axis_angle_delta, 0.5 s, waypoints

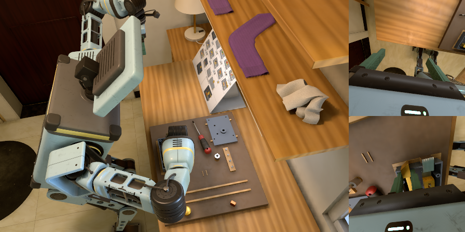R 413 -137 57, 0 0 -100, -100 -4 0, 19. L 317 365 324, 0 0 -100, 0 -100 0, 110. Base. Camera 383 -764 1152, 2 63 -78, 99 -13 -7

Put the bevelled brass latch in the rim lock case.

right position: 0.0 0.0 -1.0; rotation: 0.77 -0.30 0.56 0.1; gripper: 1.0
left position: 0.0 0.0 0.0; rotation: 0.86 -0.20 -0.48 0.1
base: 0.0 0.0 0.0
